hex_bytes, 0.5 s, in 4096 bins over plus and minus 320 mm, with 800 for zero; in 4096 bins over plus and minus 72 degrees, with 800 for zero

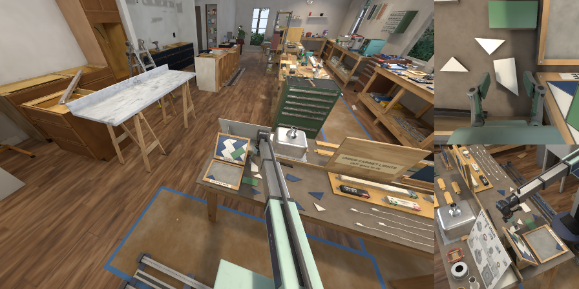R 288 824 721, -11 94 -31, -96 -2 28, 65. Base. Camera 1685, 0 66 75, 100 0 0

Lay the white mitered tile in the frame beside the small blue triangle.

7FE80280582C8227C2517800800800
